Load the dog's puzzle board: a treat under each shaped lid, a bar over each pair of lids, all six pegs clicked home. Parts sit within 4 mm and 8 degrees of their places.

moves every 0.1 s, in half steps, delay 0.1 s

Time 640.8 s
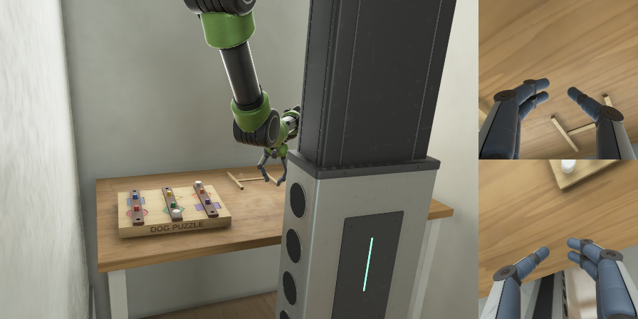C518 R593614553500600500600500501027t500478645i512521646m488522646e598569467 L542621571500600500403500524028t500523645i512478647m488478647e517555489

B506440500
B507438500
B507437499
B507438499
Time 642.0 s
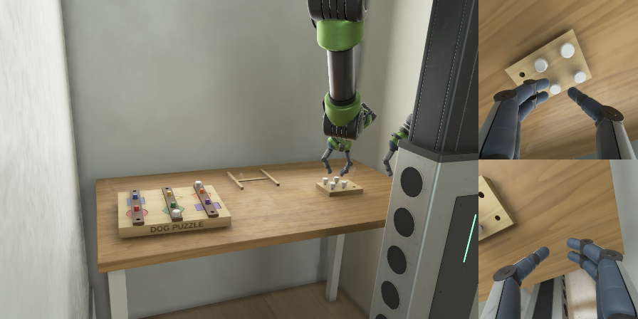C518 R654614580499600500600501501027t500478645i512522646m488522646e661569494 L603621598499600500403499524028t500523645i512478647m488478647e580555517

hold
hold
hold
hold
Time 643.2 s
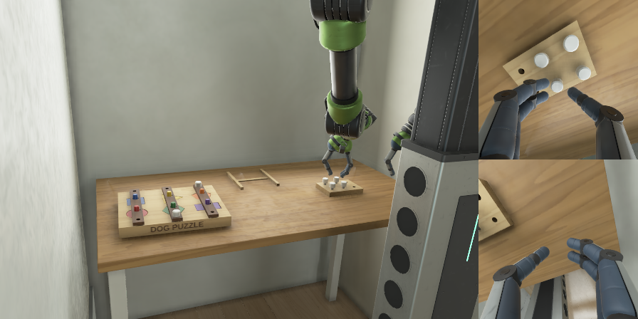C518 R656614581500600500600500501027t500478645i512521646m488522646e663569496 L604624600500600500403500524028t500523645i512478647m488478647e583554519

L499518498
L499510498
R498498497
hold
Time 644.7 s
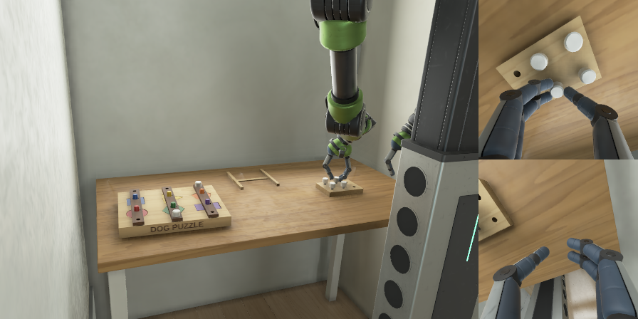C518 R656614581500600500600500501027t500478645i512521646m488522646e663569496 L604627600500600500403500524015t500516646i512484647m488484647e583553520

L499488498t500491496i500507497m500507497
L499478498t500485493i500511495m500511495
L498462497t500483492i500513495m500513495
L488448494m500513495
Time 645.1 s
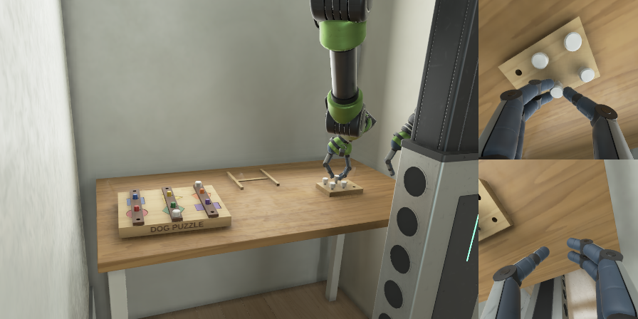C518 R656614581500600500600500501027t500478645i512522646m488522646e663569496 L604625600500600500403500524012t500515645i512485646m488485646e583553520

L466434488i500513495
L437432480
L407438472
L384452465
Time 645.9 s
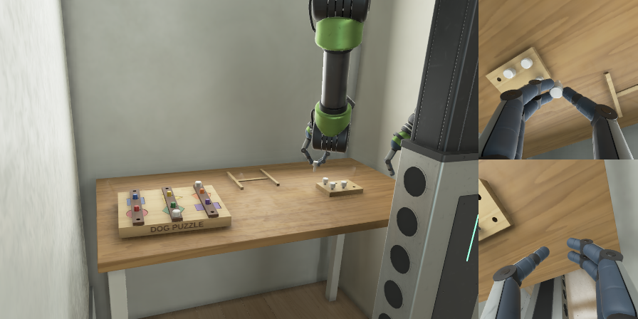C518 R655614581500600500600500501027t500478645i512521646m488522646e663569496 L577610593500600500403500523011t500514644i512485646m488485646e570562508

L366496461
L364498459
L363500460
L364500459
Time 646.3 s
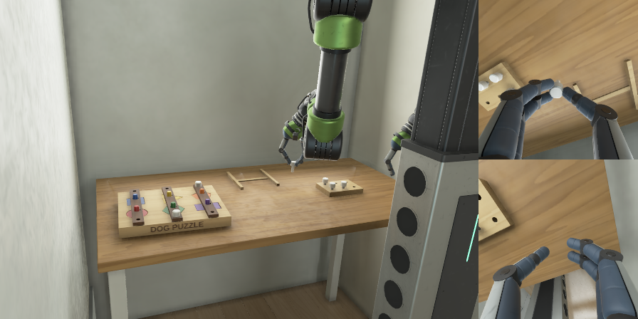C518 R656614581500600500600500501027t500478645i512521646m488522646e663569496 L553609586500600500403500523011t500514644i512485646m488485646e561566497

L364498459501498502500
L366498461
L364498459
L366498461
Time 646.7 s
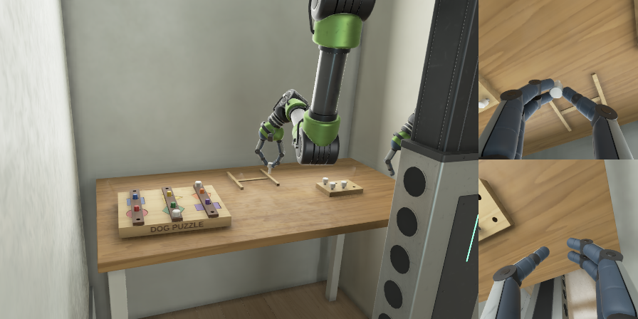C518 R655614581500600500600500501027t500478645i512521646m488522646e663569496 L533609581500600500403500522011t500514644i512485646m488485646e558567493

L364500459
L364500459
L364498459
L366498461
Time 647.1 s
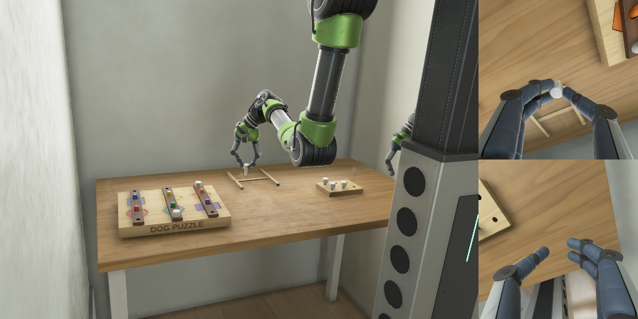C518 R655614581500600500600500501027t500478645i512521646m488522646e663569496 L511609575500600500403500522011t500514644i512485646m488485646e554568490

L366498461
L366498461500498500500
L364500459
L364498459
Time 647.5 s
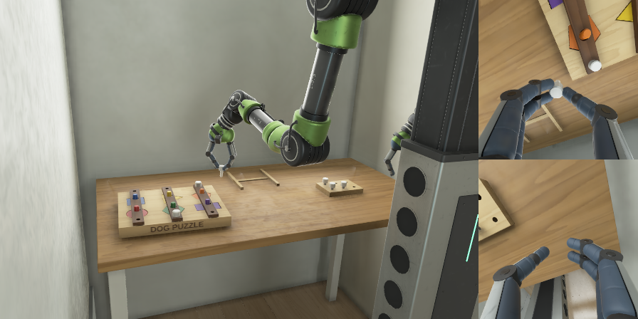C518 R655614581500600500600500501027t500478645i512521646m488522646e663569496 L489609569501600500402501522011t500514644i512485646m488485646e550567491

L364500459
L366498461
L366500461500498503500
L366500461
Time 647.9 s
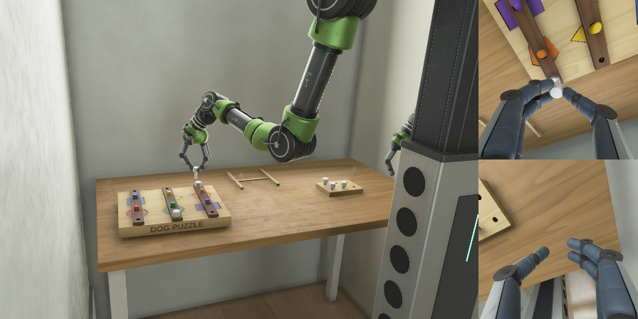C518 R655614581500600500600500501027t500478645i512521646m488522646e663569496 L464610562501600500402501521011t500514644i512485646m488485646e539564495

L366500461
L366502461
L367502459
L367506459
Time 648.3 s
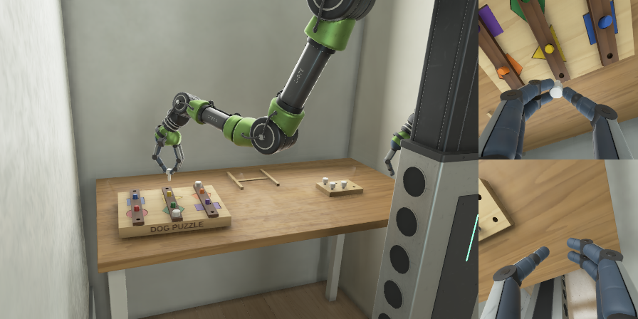C518 R655614581500600500600500501027t500478645i512521646m488522646e663569496 L445610557501600500402501521011t500514644i512485646m488485646e530561498

L373508460
L389512465
L415514474
L447516482
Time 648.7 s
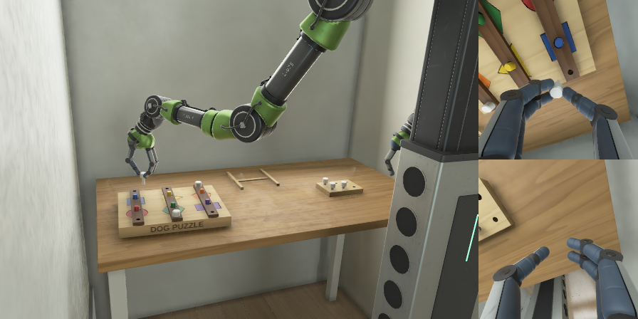C518 R655614581500600500600500501027t500478645i512521646m488522646e663569496 L423613551501600500402501521011t500514644i512485646m488485646e513552502

L473516490
L491512494
L499510498
hold
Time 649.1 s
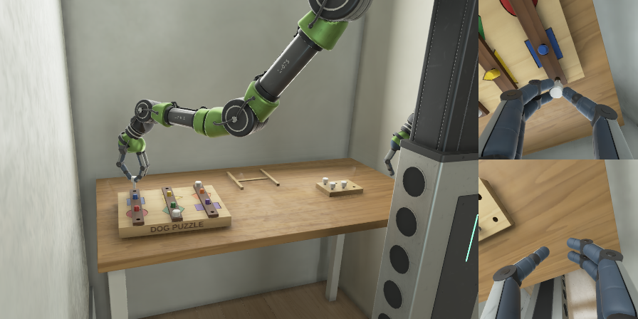C518 R655614581500600500600500501027t500478645i512521646m488522646e663569496 L419615550500600500402500521011t500514644i512485646m488485646e510550502

L502502499
hold
hold
hold
hold
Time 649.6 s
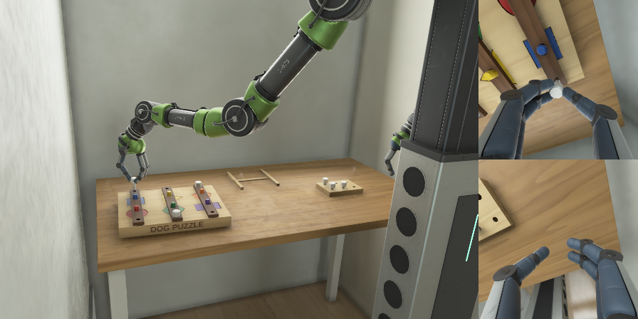C518 R655614581500600500600500501027t500478645i512521646m488522646e663569496 L419616550500600500402500521011t500514644i512485646m488485646e510550502

L502500499502498496500
L500504497501498492500
L499510496500498490500
L499516496501500492500
L500524497
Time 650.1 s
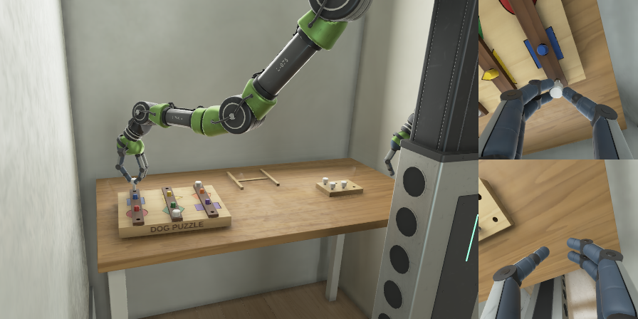C518 R655614581500600500600500501027t500478645i512521646m488522646e663569496 L419617549504600500402504520011t500514644i512485646m488485646e508549503

L502528499
L502530499
L503532498
L503532498
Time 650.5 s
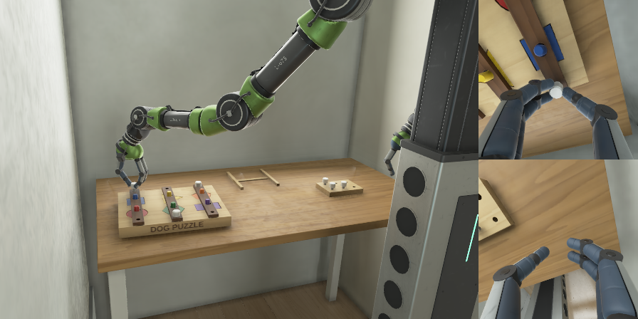C518 R655614581500600500600500501027t500478645i512521646m488522646e663569496 L419621549506600501402505520011t500514644i512485646m488485646e506547503

L503528498
L503526498
L503520498
hold
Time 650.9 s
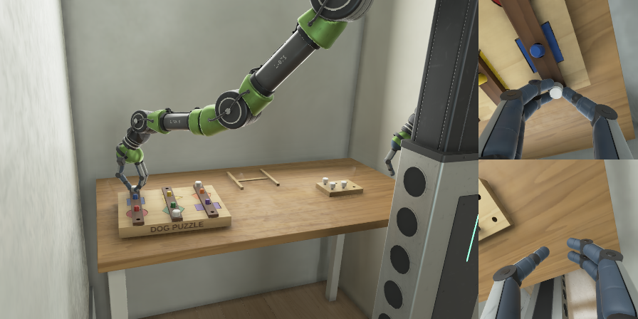C518 R655614581500600500600500501027t500478645i512521646m488522646e663569496 L418624549505600501402505520011t500513644i512485646m488485646e505546504

hold
L503508498t500492497i500507498m500508498
L503504498t500499500i500501500m500501500
L503500498t500501500i500499500m500499500
Lt500502500i500497500m500497500
L503498498t500503500i500496500m500496500
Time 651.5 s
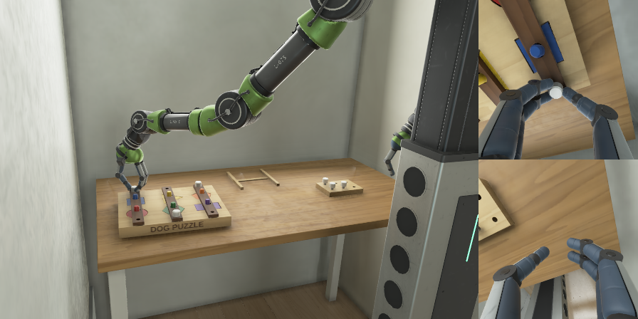C518 R655614581500600500600500501027t500478645i512521646m488522646e663569496 L419624549505600501402505520013t500515644i512484646m488484647e505546504

L503490498t500506500i500495500m500495500
L507478500t500508501i500495500m500495500
L514464502i500497500m500497500
L535458506t500503501i500499500
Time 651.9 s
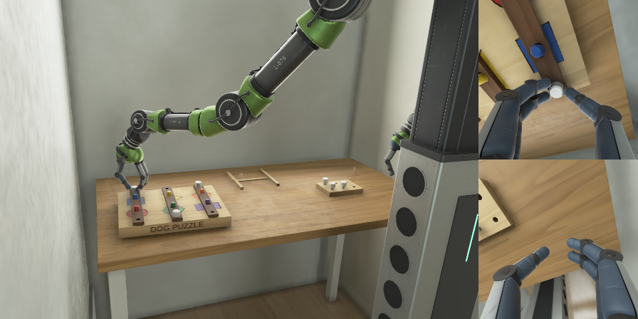C518 R655614581500600500600500501027t500478645i512521646m488522646e663569496 L419623549506600501402505520023t500520644i512479646m488479647e506547504

L569460516
L602468526500502500500
L627476533498504501500
L638482537
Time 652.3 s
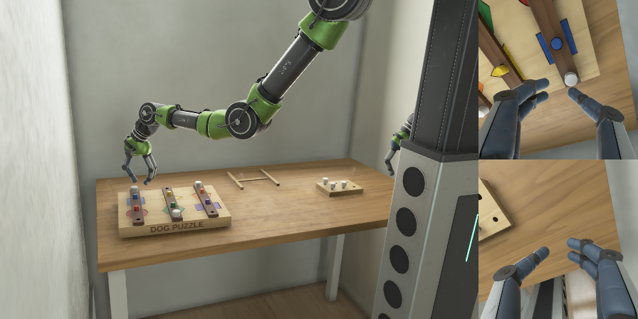C518 R655614581500600500600500501027t500478645i512521646m488522646e663569496 L427617552505600501402505520028t500523645i512478646m488478647e515553502

L642486536500504500500
L643490538
L645492537500504500500
L643494538
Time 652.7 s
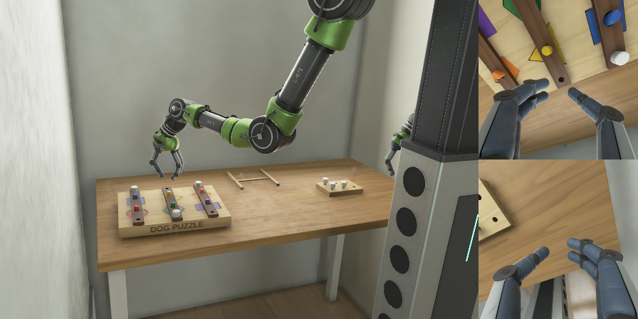C518 R655614581500600500600500501027t500478645i512521646m488522646e663569496 L449615558504600500403504522028t500523645i512478646m488478647e530561498

L644494535500504500500
L642496536
L642496536500504500500
L642498536
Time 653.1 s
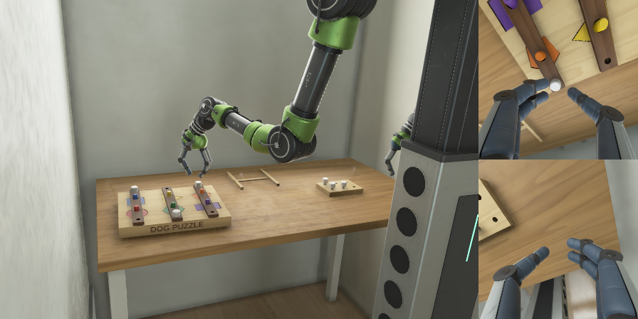C518 R655614581500600500600500501027t500478645i512521646m488522646e663569496 L473614564503600500403503524028t500523645i512478646m488478647e543566493

L642498536500504500500
L642500536
L642500536500504500500
L642500536
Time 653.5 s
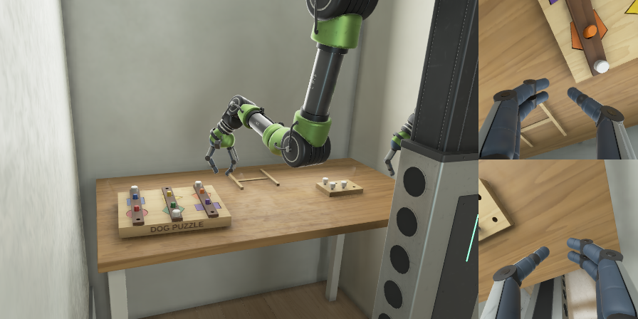C518 R655614581500600500600500501027t500478645i512521646m488522646e663569496 L496614570503600500403503526028t500523645i512478646m488478647e551568489

L643500538500504500500
L643500538
L642500536500504500500
L642502536
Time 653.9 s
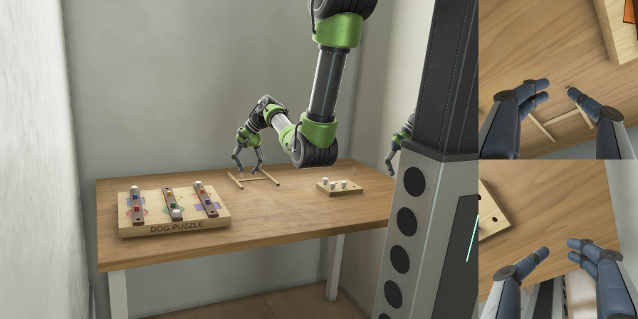C518 R655614581500600500600500501027t500478645i512521646m488522646e663569496 L519614577502600500404502528028t500523645i512478646m488478647e555568488

L642502536500504500500
L642504536
L642504536501504502500
L640506537
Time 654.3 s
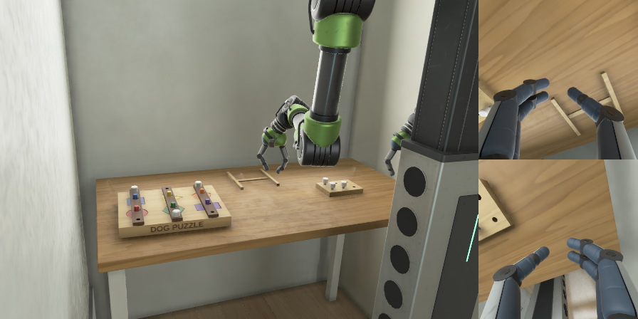C518 R655614581500600500600500501027t500478645i512521646m488522646e663569496 L542614583501600500404501530028t500523645i512478646m488478647e559568492

L640506537
L642510536500504500500
L642512536
L638516534
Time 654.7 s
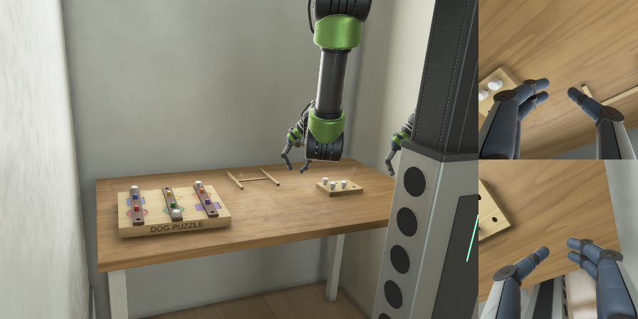C518 R655614581500600500600500501027t500478645i512521646m488522646e663569496 L565616589500600500405500531028t500523645i512478646m488478647e564566499

L632524533502502499500
L610532527
L576540518502502499500
L542540509
